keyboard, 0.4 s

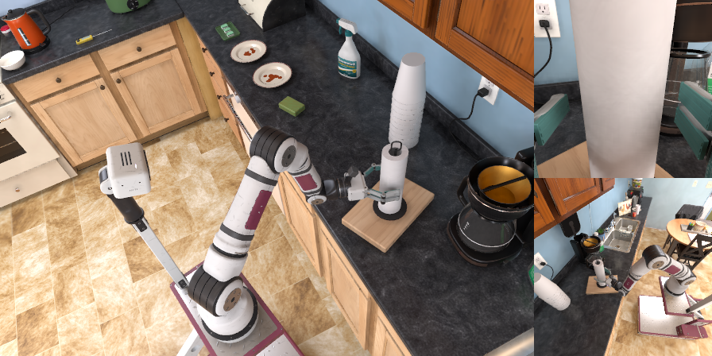R 227 1105 846, 100 0 7, 7 0 -100, 105. Camera 1282, -12 77 63, 99 16 0

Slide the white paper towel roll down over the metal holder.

> a55 r6 s4
